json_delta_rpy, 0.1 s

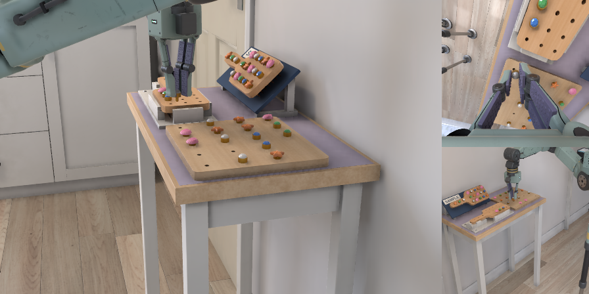R 560 268 76, 0 -1 -100, 91 40 0, 13. Camera 412 -730 317, 21 92 -34, 97 -23 0

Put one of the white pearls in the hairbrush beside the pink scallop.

{"arm": {"position": {"x": -1.5, "y": 23.1, "z": 0.3}, "grip": 0.00}}
